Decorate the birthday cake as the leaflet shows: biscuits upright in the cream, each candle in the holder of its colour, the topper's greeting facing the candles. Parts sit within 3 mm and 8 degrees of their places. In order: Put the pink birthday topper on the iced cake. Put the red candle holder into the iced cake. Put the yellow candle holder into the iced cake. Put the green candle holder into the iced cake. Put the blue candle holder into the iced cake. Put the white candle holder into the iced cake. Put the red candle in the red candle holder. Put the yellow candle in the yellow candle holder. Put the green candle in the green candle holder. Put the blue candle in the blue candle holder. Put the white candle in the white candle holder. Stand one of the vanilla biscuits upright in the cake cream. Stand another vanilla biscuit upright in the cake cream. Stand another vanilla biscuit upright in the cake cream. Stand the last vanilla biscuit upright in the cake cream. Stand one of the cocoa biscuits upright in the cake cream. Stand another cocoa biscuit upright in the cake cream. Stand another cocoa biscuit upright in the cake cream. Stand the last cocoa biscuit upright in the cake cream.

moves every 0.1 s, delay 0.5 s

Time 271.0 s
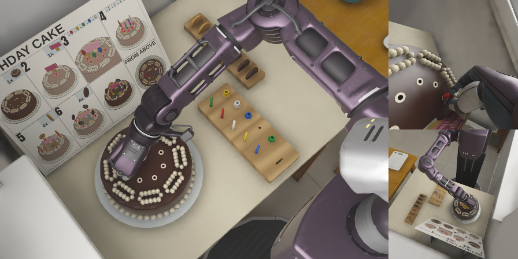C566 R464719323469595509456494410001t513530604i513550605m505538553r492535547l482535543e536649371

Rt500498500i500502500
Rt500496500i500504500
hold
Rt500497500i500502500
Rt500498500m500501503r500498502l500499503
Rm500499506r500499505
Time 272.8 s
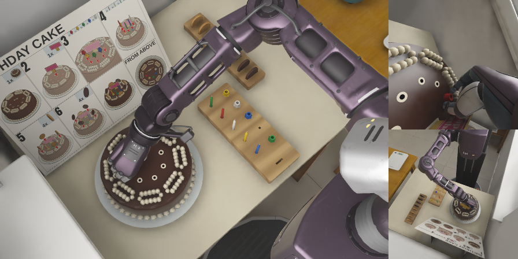C566 R464720323469595509456494410009t512524604i512556605m506536562r492534555l482533550e536649371

R514480505500502499500
R526487510500505499500
R537495520500511498500
R543502527499515498500
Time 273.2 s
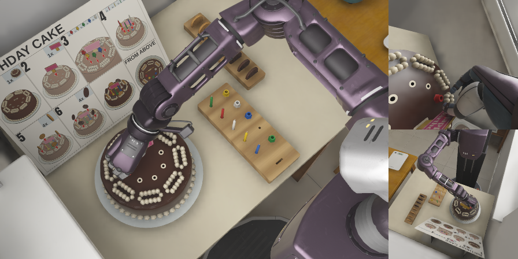C566 R464712323469595509456494410011t512523604i513556605m506537562r492534556l482533550e537644372

R544507532498518497500
R541510533498520497500
R536512533498521496500
R533514533498521497500
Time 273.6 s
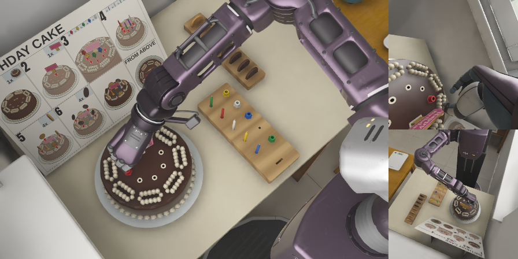C566 R470704326470595510452495412011t512523604i513556605m506537562r492534556l482533550e545634376

R530514533498521497500
R529514533498521497500
R528514533498521497500
R528515534498521497500
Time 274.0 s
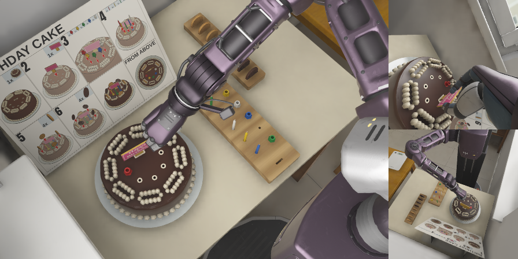C566 R486707338476596514433494426011t512523604i513556605m506537562r492534556l482533550e563637383

R529516536498520498500
R529516538497520498500e538508496
R531518540497520499500e535506494
R531519541498519499500e534506493
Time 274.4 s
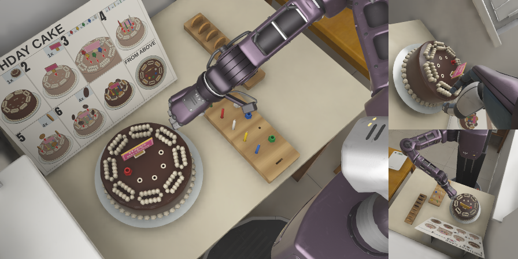C566 R496711349483597516417495444011t512523604i513556605m506537562r492534556l482533550e576643385

R531520540498516499500
R528519536499512499500
R520517526
R512516516
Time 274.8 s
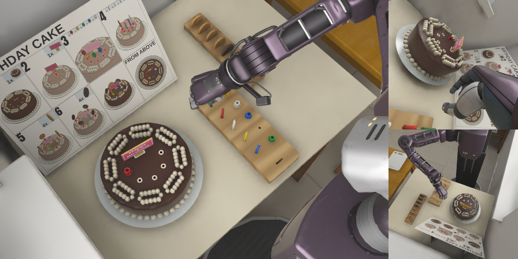C566 R507717363490598517405496468011t512523604i513556605m506537562r492534556l482533550e591648384

R506513507
R502509502
R500504499
hold
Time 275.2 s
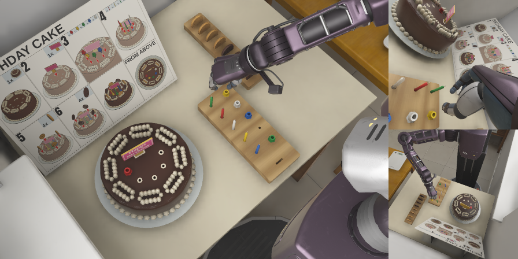C566 R520725380495599515401496490011t512523604i513556605m506537562r492534556l482533550e603650381

hold
hold
R498503498
R497506497
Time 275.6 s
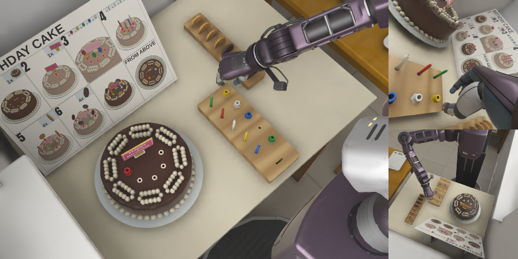C566 R522729383495599515401497491011t512523604i513556605m506537562r492534556l482533550e603651381

R496510496
R496512497
R497514498
R499515499
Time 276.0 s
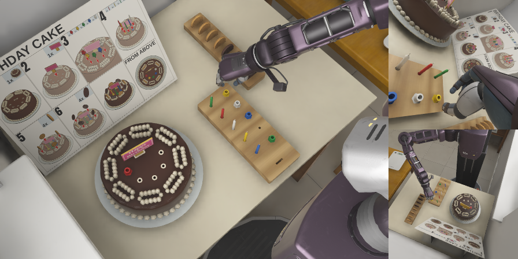C566 R522730383495599516401497491011t512523604i513556605m506537562r492534556l482533550e603651381

R500513499
R500510499500501500500
hold
hold
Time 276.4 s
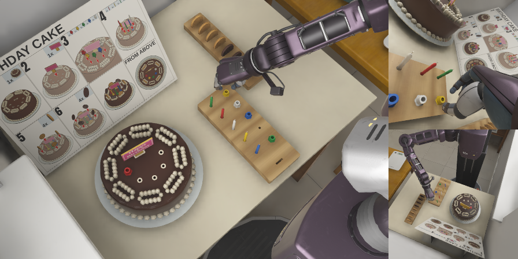C566 R521734382495599515401497490011t512523604i513556605m506537562r492534556l482533550e601654382

R500500499500500500500
R500500499
hold
Rt500504500i500496500
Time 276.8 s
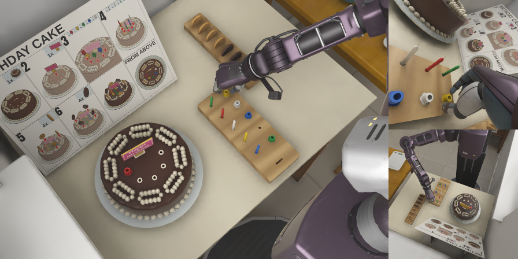C566 R521738382495599515400497491011t512523604i513556605m506537562r492534556l482533550e600657382

hold
Rt500504500i500495500
Rt500504500i501495500
Ri501495500
Rt500504500i501495500
Rt500503499i500497499
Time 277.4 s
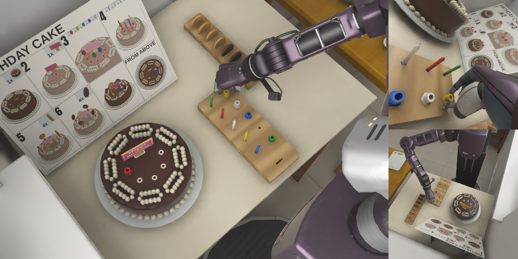C566 R521739382495599515400497491009t512524604i513555605m506537562r492534556l482533550e600658381

Rt501507498i501493497m500500499r500500498l500500498
Rt502511496i502489495m500500497l501500498
Rt501511496r500500497
Rt501512496i502489496m500500497l501500498
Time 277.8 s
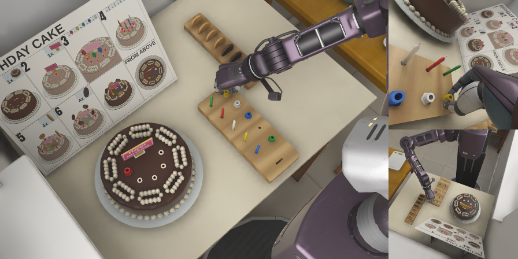C566 R521739382495599515400497491003t513527605i513550606m506537562r492534556l482533550e600658381

Rm500500497r500500498
Rr500500498l500500498
hold
Rm500500497r500500498l500500498
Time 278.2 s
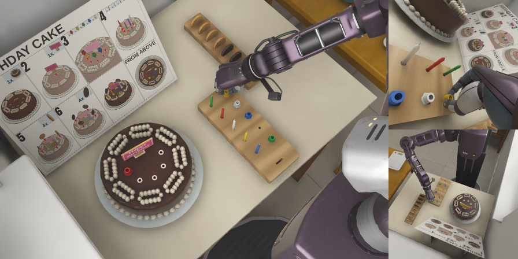C566 R521739382495599515400497491001t513529604i514549605m506537560r492534554l483533548e600658381

R500498499
R500492499i501489496r499500498l500501498
R499485498m500501498r499500498
R498475493
R497468485
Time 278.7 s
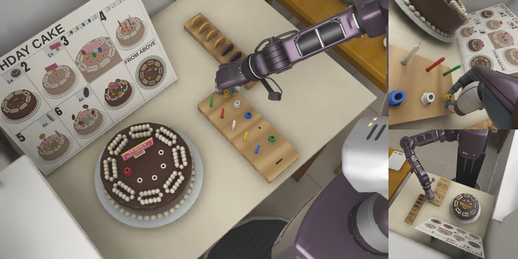C566 R521739382495599515400497491001t513529604i514549605m506537557r492534551l483533546e600658381

R491464472500501500500r500501499l500501499e504489500
R484465460500502500500e492492503
R475467453500502500500e479497506
R470471451500503500500e467501508
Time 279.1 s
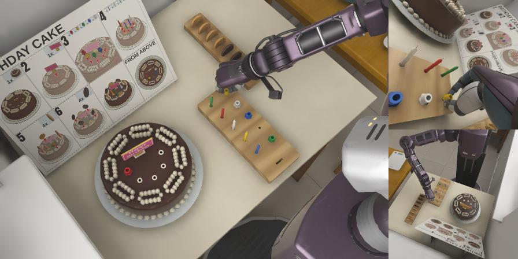C566 R521736382495599515400497491001t513529604i514549605m506537554r492534549l482534544e601656381

R466474451500503500500
R464477452500503500500r500501499
R461479452500503500500
R459481453500503500500
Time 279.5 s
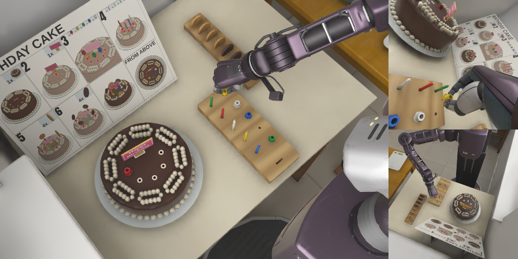C566 R518724373495599515400496492002t513529604i513549605m506538553r491535548l482535543e602652382

R457483453500503500500e427498492
R456486454500503500500
R455489455500503500500e428492479
R455493454500503500500e428483472
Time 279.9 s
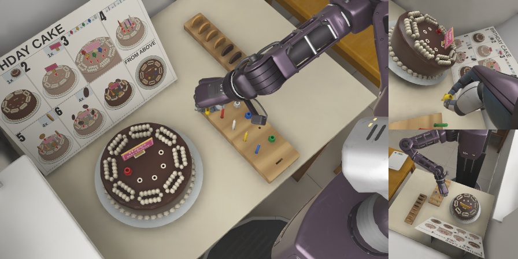C566 R506714355496599516400497496002t513529604i513549605m506538553r492535547l482535543e586653384

R456499456e431473466
R461507460500502501500e442479465
R472514472
R483519482
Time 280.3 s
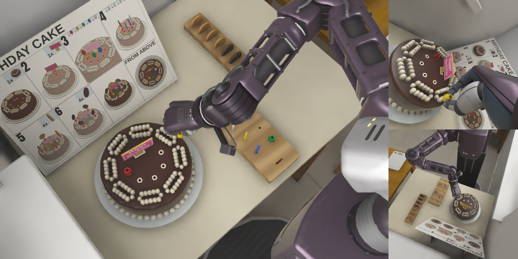C566 R491707338497599516400497500002t513529604i513549605m506538553r492536547l482535543e560653382

R493517493500500500500
R498512497
R500506499
hold
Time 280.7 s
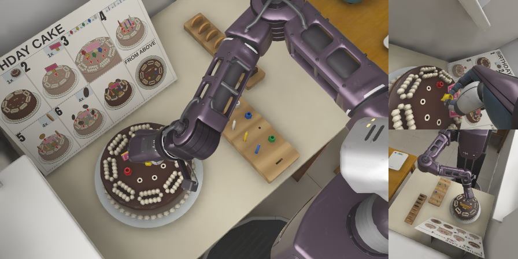C566 R475707322498599516400497503002t513529604i513549605m506538553r492536547l482535543e535646370

hold
hold
hold
hold
